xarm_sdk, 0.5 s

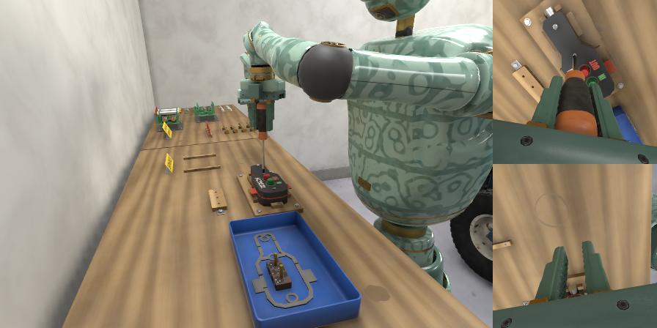R 395 -318 148, -1 0 -100, -100 -1 1, 18. L 430 -72 196, 1 0 -100, -71 71 -1, 29. Base. Camera 619 662 375, -17 -92 -35, -98 20 -5
right.set_servo_cartesian([394.8, -317.8, 148.1, 179.7, 0.3, -89.6])
right.set_gripper_position(142)
left.set_servo_cartesian([430.3, -72.4, 196.4, -179.7, 0.5, -134.9])
left.set_gripper_position(224)
base.move(0.0, 0.0, 0.0)

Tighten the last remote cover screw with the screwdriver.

right.set_servo_cartesian([395.4, -317.8, 147.8, 179.7, 0.3, -89.6])
left.set_servo_cartesian([430.0, -71.9, 191.9, -180.5, 0.6, -143.3])
left.set_gripper_position(0)
base.move(0.0, 0.1, 0.0)
